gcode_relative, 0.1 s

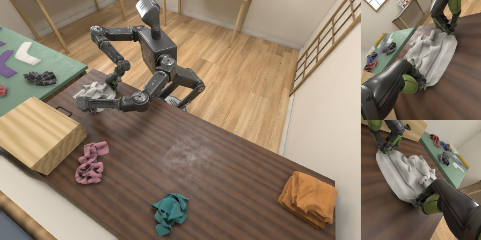R 396 39 29, 4 -3 -100, 90 -44 5, 0, tips 15 37 125, 21 51 126, 4 52 127, -13 47 122, -28 49 109. L 562 165 28, 1 -6 -100, -6 100 -6, 0, tips 15 -41 124, 22 -49 125, 4 -46 125, -13 -47 122, -28 -49 109. Base. Camera 421 985 886, -31 -47 -83, -87 49 5

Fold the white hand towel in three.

T1 G91 G1 X-0.6 Y-0.2 Z0.9
T2 G91 G1 X-0.2 Y0.0 Z0.6
